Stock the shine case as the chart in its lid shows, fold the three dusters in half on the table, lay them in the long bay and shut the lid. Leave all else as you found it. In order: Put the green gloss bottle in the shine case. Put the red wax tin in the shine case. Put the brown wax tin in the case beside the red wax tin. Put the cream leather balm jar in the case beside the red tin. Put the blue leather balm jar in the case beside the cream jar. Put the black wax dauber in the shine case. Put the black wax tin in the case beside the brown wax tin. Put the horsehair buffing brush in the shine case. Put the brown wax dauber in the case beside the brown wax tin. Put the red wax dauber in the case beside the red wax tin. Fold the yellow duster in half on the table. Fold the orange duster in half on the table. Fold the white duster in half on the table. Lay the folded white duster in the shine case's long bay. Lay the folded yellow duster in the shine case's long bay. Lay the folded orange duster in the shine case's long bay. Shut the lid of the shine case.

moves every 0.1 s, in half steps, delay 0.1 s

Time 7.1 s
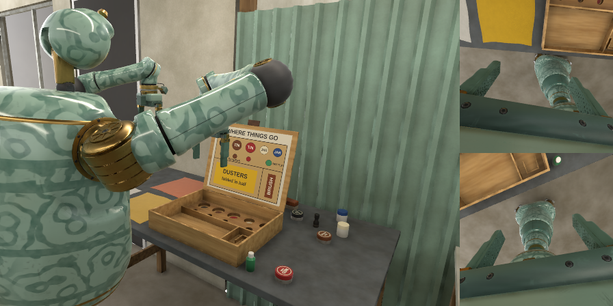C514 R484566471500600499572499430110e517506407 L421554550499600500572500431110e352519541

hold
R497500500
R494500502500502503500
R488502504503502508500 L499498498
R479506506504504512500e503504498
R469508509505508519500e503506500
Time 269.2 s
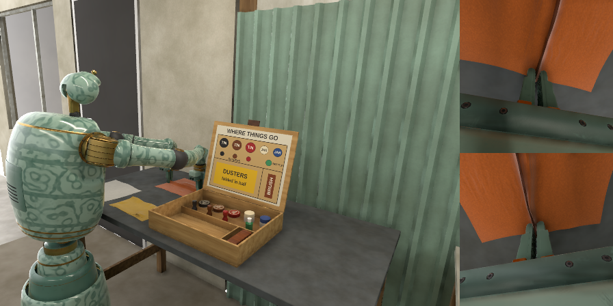C514 R461655638499600500563500577004e445590568 L415656674500600500437500422006e347589654

hold
hold
R500506500
hold
hold
hold
hold
R502508499
hold
hold
R500506500
hold
hold
hold
R500508500
hold
hold
R502506499
hold
hold
hold
R500508500
hold
hold
R500506500
hold
hold
hold
hold
R502508499
hold
hold
R500506500
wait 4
R500504500 L500502503
R500502500 L500500503
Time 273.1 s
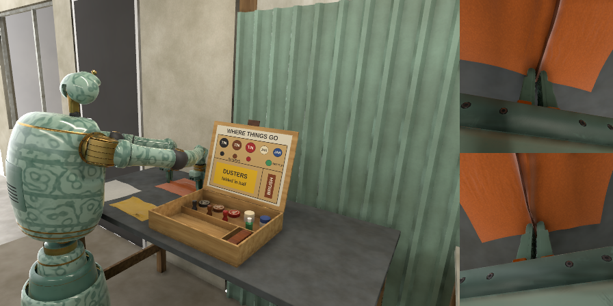C514 R461655638499600500563500577004e445590568 L415656674500600500437500422006e347589654

R502498499 L501496502
R502496499 L501494502
L500496500500500500495
hold
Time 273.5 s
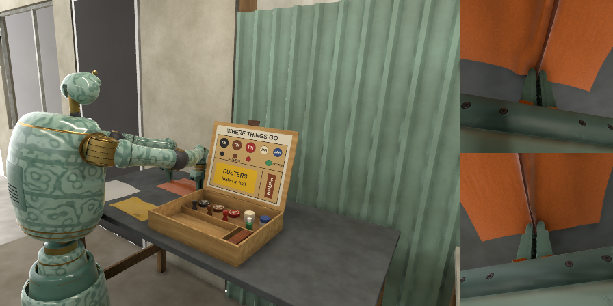C514 R462655638499600500563501577004e445590568 L416656674500600500438500422004e347589654

hold
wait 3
R499498498500500500506
hold
hold
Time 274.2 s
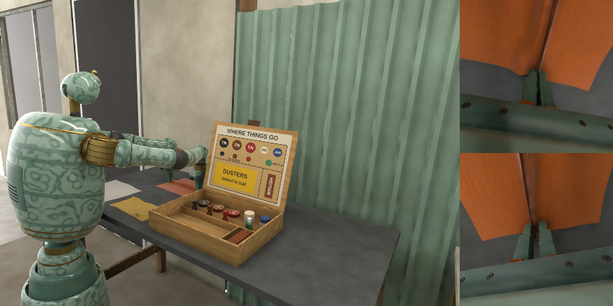C514 R462654638499600500563501577010e445590568 L416656674500600500438500422003e347589654

hold
R497500500500500500490
hold
hold
hold
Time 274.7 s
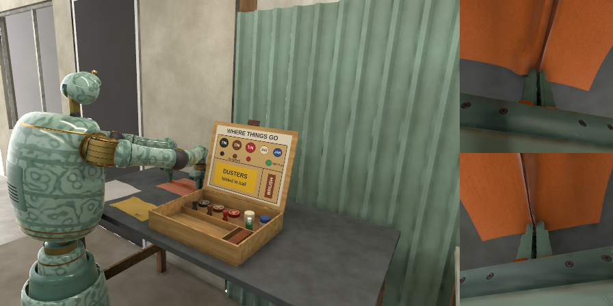C514 R461654638499600500563501577004e445590568 L416656674500600500438500422003e347589654

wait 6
R496494501 L497492500
R494486502 L494484502
R492478503500500497500 L491476505
R491472505 L488470504
R489466506 L488464504
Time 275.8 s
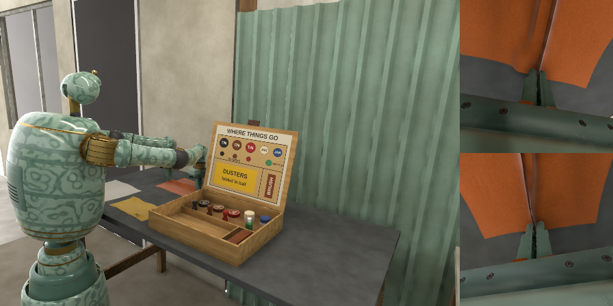C514 R460652638500600500563500577004e445589568 L415653675500600500438500422003e345588656

R488462507 L485458504
R485456507 L484454505
R484452505 L482450503499500498500
R484450502 L483446501
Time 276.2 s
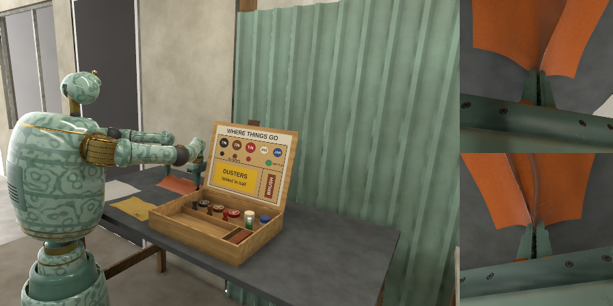C514 R457643640501600500563500577004e446584568 L412643676500600500438500422003e340582662

R486450501 L483448498
R486452498 L485448497
R486452495 L485448494
R485454491 L484450492
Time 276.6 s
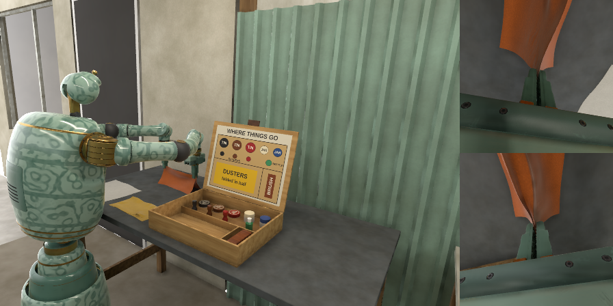C514 R455634640501600500563500577004e447580568 L409633676501600500438500422003e336578664

R486458488500498500500 L485454487
R486466478 L486462478500498500500
R487474470500496500500 L486472468500496500500
R489484460500494500500 L485484458498494501500
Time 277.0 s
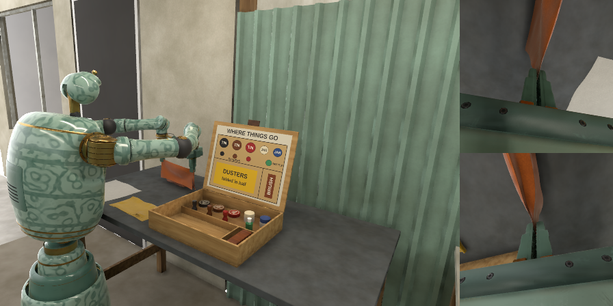C514 R452625638501600500563499578004e450576565 L406624673501600500438501422003e333573667

R490492455498494501500 L488490451498494501500
R495496451498496501500 L492496448
R501500452 L497500447498496501500
R505504454 L503502452
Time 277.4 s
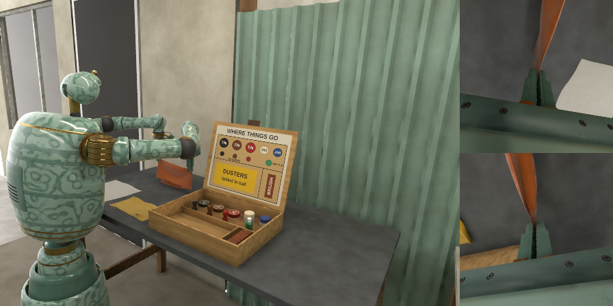C514 R450623627501600500560499580004e457575554 L403621662501600500441500419003e331570668

R507506460 L507504457500500500500
R509506465 L508506461
R507504470 L507506467
R506502475500498500500 L506504475
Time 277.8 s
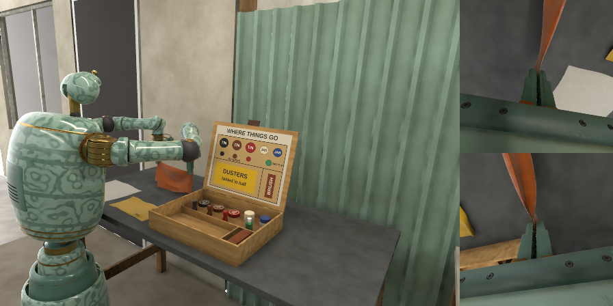C514 R452624619501600500560500580004e460576546 L405622653500600500442500419003e333570667

R504502482 L504502482
L501502489
R500500497
hold
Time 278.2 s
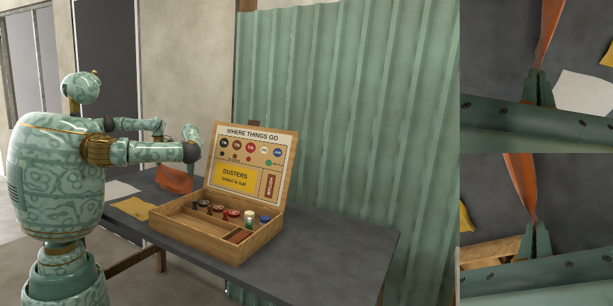C514 R453625616501600500559500581004e461576544 L405623650500600500442500419003e334570666

hold
hold
hold
hold
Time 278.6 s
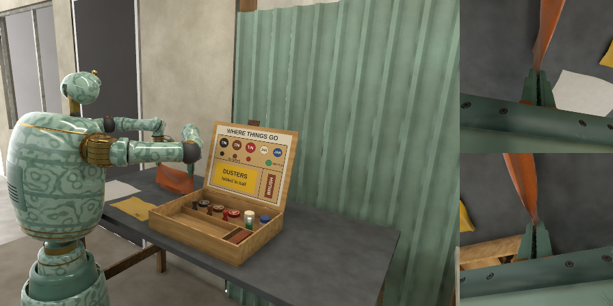C514 R453625616501600500559500581004e461576544 L406623650500600500442500419003e334570666

hold
hold
hold
hold
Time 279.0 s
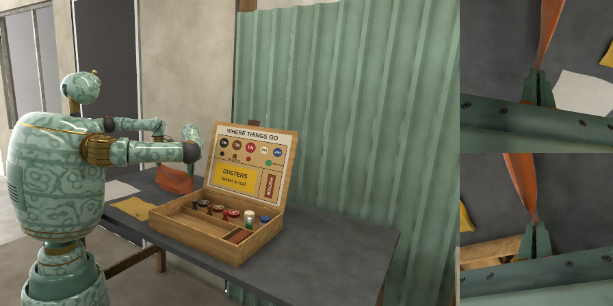C514 R453625616501600500559500581004e461576544 L405623650500600500442500419003e334570666

hold
hold
hold
hold
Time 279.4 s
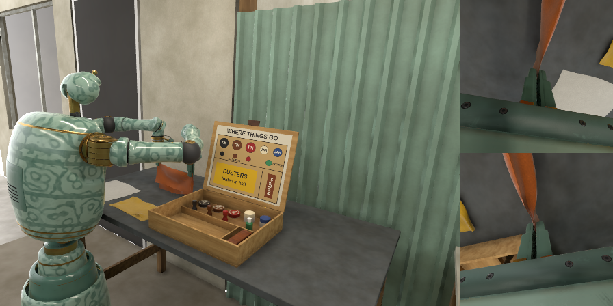C514 R453625616501600500559500581004e461576544 L405623650500600500442500419003e334570666

hold
hold
hold
R496502495 L498502497
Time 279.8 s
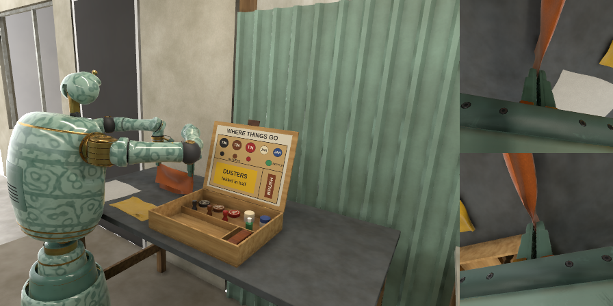C514 R453625616501600500559500581004e461576544 L405623650500600500442500419003e334570666

R495508494502500499500 L495508494502500499500
R495512491 L494514489
R493516488504500499500 L493518488503500500500
R491520485504500499500 L491522485504500499500
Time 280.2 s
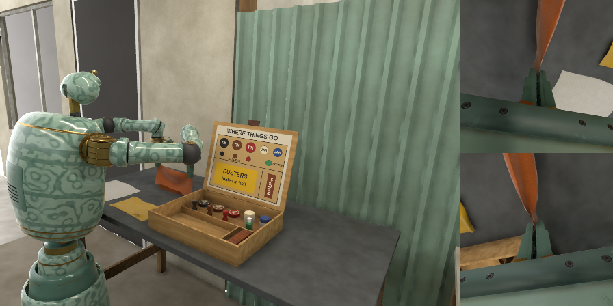C514 R452626615501600501559499581004e461577543 L405625649501600501442501419003e334571666

R488522481506500498500 L488526481505500496500
R484520479506500495500 L484526479506500495500
R482520476508500494500 L482524476508500494500
R483522475509500493500 L480524475509500493500
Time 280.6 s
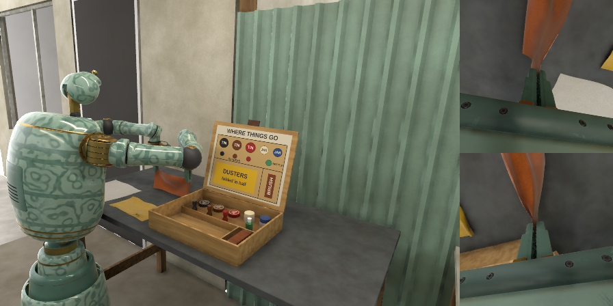C514 R450631611503600505559494580004e462580537 L403630645503600504442505419003e332574667

R483522475509500493500 L482524473509500493500
R482522476509500493500 L480524475509500495500
R482522476509500493500 L479524473509500495500
R482522476508500494500 L482524473509500493500
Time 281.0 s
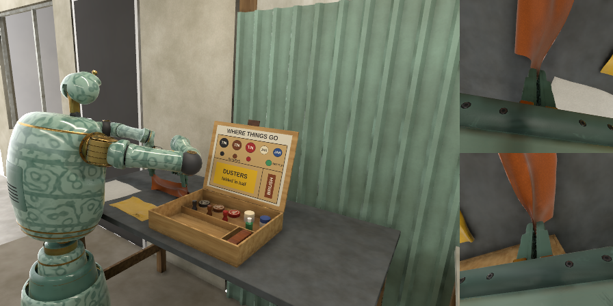C514 R445637606509599513559484580004e463585528 L398636639508599512442515420003e330577668

R482522476508500494500 L482524473509500493500
R483524478509500493500 L482526476509500493500
R484526479509500493500 L483528478509500493500
R487528480509500493500 L483530478509500493500
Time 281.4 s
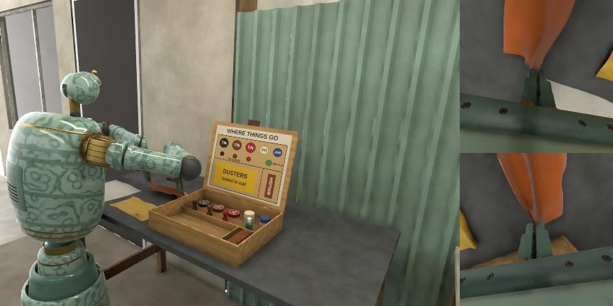C514 R442641601513597519558477578004e463587524 L395641635513597518443523421003e330579668

R485528481511500491500 L486530478509500493500
R487526483509500493500 L488530481511500494500
R489526486508500494500 L488528484511500494500
R491522489506500495500 L490524487508500494500
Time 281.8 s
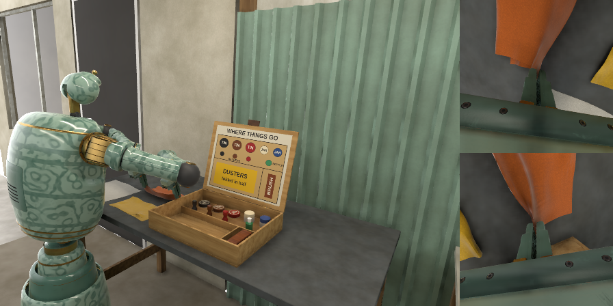C514 R439648597519595526556468576004e462593518 L391649630519595526445532423003e331584667

R491518489506500495500 L491520489505500496500
R494514489505500496500 L494516492503500498500
R497510492503500498500 L495512494503500498500
R498506497
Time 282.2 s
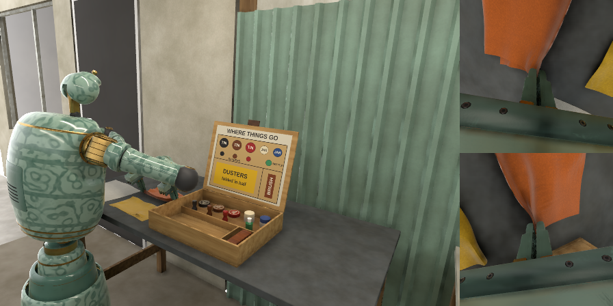C514 R438652595522593530555463575004e461595515 L390653628521593530446537424003e332586666

R497502500
hold
hold
L497500500
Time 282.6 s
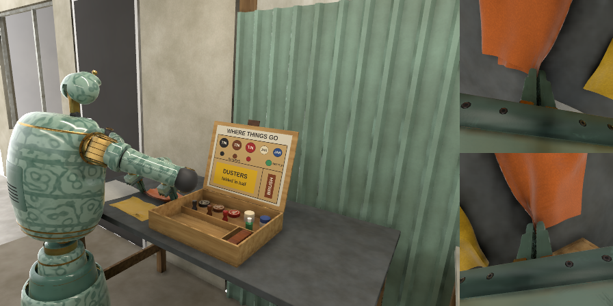C514 R438652595522593530555463575004e461595515 L390653627522593530446537425003e332587666

R499498498 L496500498
R498500497 L495500494
R498500497 L494500492
R496500495502498499500 L493500491
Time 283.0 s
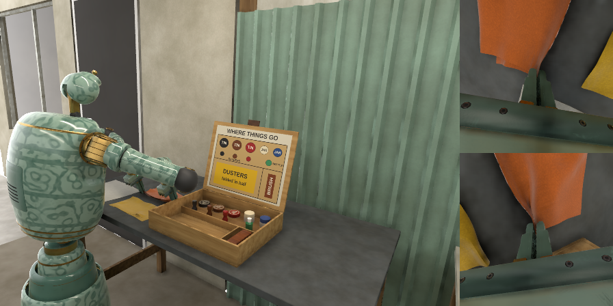C514 R437652594522593530555463575004e461595515 L389653627522593530446537425003e332587666

R496498495 L493500491
R496498495 L491500489
R498500494 L491500489
R498500494 L493500491
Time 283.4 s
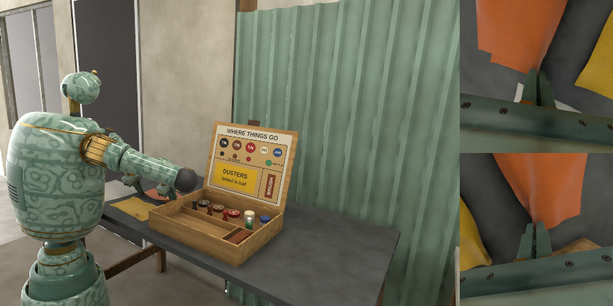C514 R437652594522593531554462575004e461595514 L387654625522593530446537425003e333587665

R496500495 L494500492
L495500494502500499500
L496500495
R499498498 L498500497
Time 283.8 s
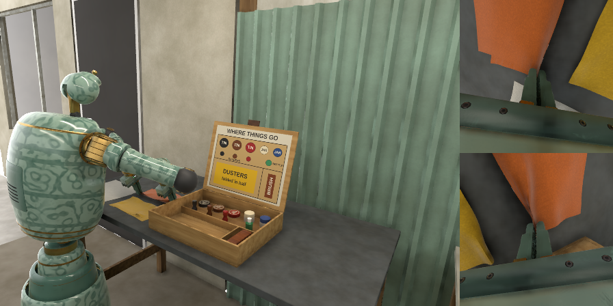C514 R436652593522593531555462575004e461595514 L386654623522593531446538425003e333587665

hold
hold
hold
R499498498500500500514 L499496498500500500515
R499494498500500500532 L499494498500500500533
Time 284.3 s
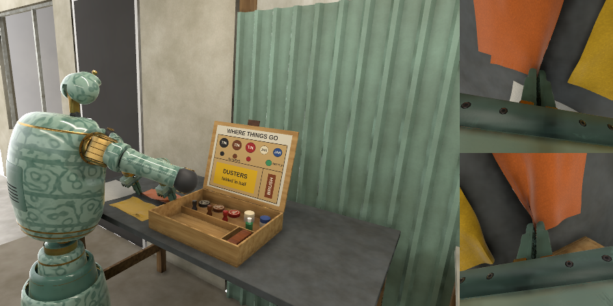C514 R436652593522593531555462575004e461595513 L386654623522593531446538425003e334587665

R500490500 L500492500
R498490501 L500490500
hold
hold
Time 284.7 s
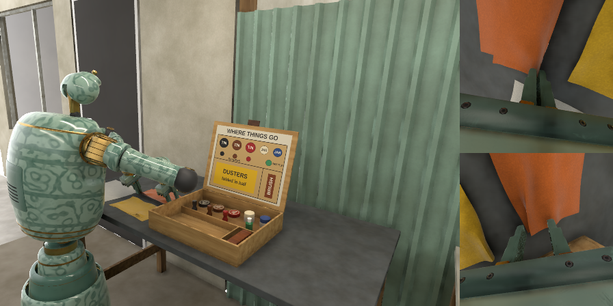C514 R436651593522593531555462575036e461594514 L386652623522593531446538425003e334585665

hold
hold
hold
hold
R500488500497500502503 L501492502495500504500
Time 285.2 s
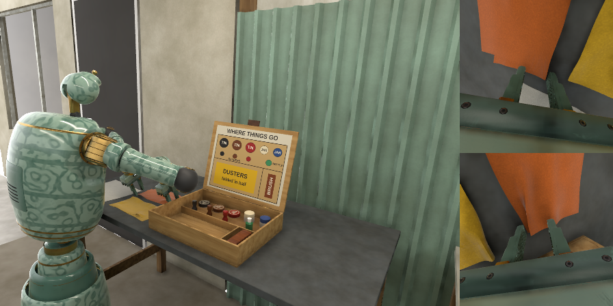C514 R436651593522593531555462575036e461594514 L386652623522593531446538425036e334585665

R500478500494500505504 L504486505489500509504
R500474500491502507500 L505480506484500512500
R499474498487502510500 L508478507478500514500
R497478500483500511500 L510484510473500518500
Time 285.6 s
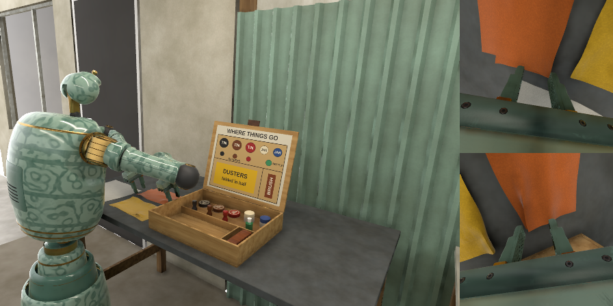C514 R436647593519595525557468576040e462592515 L387649624516596522444527422040e332584666

R497486502480500513500 L513496513470500520500
R495490504479500516500 L514502515469500522500
R495490504479500516500 L514500515470500520500
R496490501483500513500 L511498511473500518500
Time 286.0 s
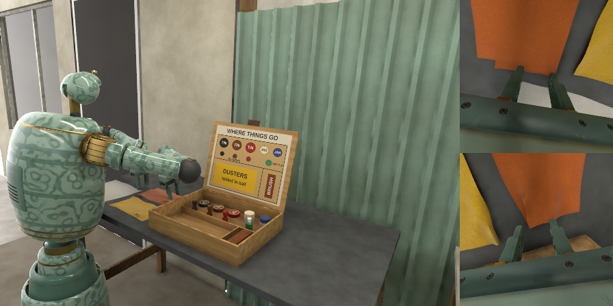C514 R436643593507599509559488580040e463587523 L390648627498600498442497419040e330584667

R497490500486500511500 L509498508477500516500
R497492500489500509500 L508498507481500512500
R498494501492500506500 L505500504487500510500
R498496501 L502500503494500505500
